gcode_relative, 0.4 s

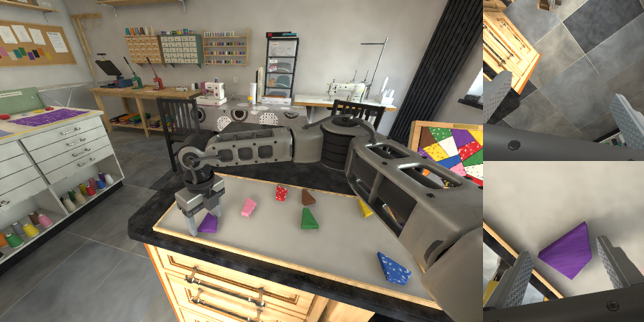R 467 -78 28, 0 0 -100, 44 -90 1, 72. L 218 263 433, 0 0 -100, 0 100 0, 110. Base. Head -23 31. Camera 123 -35 412, 79 -34 -51, -39 -92 0

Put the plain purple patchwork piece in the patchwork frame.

T1 G91 G1 X-0.4 Y-0.7 Z-0.2 A0.0 B0.0 C0.0 S52.8
